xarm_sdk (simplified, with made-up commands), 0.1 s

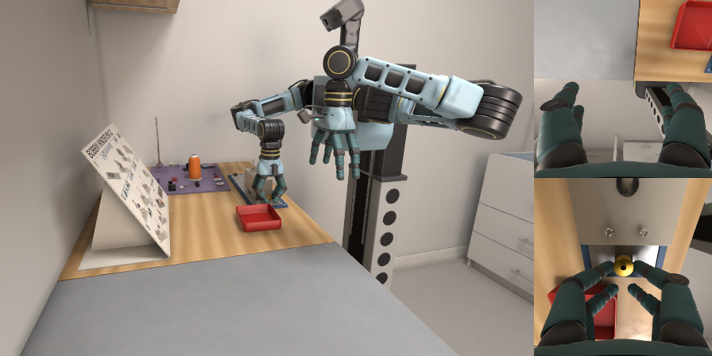R 330 53 35, 0 0 -100, -100 -2 0, 22, tips 18 -18 131, 19 20 131, -19 14 130, -19 -14 130. L 285 361 219, 0 0 -100, 0 -100 0, 112, tips 19 66 131, 19 -66 131, -19 -66 131, -19 66 131. Base. Camera 658 1001 406, -30 -91 -29, -95 31 2
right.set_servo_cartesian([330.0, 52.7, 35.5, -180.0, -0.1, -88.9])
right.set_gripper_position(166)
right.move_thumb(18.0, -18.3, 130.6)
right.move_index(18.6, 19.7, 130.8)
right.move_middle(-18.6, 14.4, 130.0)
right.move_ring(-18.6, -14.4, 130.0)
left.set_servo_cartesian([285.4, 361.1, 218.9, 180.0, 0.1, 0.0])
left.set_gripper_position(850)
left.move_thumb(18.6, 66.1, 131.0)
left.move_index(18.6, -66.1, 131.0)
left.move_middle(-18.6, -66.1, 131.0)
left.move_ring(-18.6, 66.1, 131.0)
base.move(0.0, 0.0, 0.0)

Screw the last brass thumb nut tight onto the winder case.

right.set_servo_cartesian([339.4, 50.4, 34.8, -179.9, 0.3, -121.5])
right.set_gripper_position(26)
right.move_thumb(19.0, -0.7, 122.6)
right.move_index(18.6, -8.5, 116.8)
right.move_middle(-18.6, -11.9, 115.7)
right.move_ring(-18.6, 12.4, 115.7)
left.set_servo_cartesian([285.3, 360.8, 219.1, 180.0, 0.1, 0.0])
